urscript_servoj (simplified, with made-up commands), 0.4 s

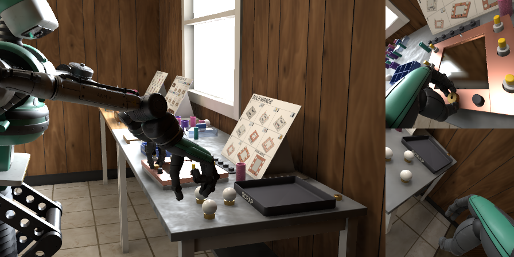R joints 44 104 -48 125 79 -39 24, 439 -368 913, 0 0 -100, 99 17 0, 43, tips 15 18 124, 24 76 126, 6 76 125, -10 40 66, -21 39 60. L joints 92 56 -107 120 39 -83 110, 479 223 814, 0 0 -100, -81 -58 1, 17, tips 15 -30 124, 24 -62 126, 6 -62 125, -10 -40 62, -21 -40 56. Torso joints 226. Base. Camera 189 -1207 1222, 28 94 -19, 96 -29 -1
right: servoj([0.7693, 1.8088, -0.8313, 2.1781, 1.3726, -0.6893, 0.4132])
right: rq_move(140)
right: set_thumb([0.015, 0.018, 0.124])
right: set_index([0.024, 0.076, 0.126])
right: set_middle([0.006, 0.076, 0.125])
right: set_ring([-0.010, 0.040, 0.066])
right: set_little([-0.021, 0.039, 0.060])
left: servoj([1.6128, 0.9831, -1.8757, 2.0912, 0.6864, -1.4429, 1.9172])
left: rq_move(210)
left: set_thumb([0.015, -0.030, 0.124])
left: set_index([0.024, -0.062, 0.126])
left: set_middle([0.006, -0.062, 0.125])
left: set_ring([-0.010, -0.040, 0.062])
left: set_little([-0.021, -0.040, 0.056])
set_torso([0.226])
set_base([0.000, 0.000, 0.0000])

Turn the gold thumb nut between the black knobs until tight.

right: servoj([0.7726, 1.8130, -0.8284, 2.1797, 1.3794, -0.6912, 0.4100])
right: set_thumb([0.015, 0.017, 0.125])
right: set_middle([0.006, 0.076, 0.126])
right: set_ring([-0.010, 0.040, 0.065])
left: servoj([1.7233, 1.2294, -1.9957, 2.1194, 0.7524, -0.7917, 1.0627])
left: rq_move(251)
left: set_thumb([0.017, -0.050, 0.117])
left: set_index([0.022, -0.053, 0.122])
left: set_middle([0.006, -0.054, 0.122])
left: set_ring([-0.010, -0.041, 0.057])
left: set_little([-0.021, -0.040, 0.053])
set_torso([0.225])
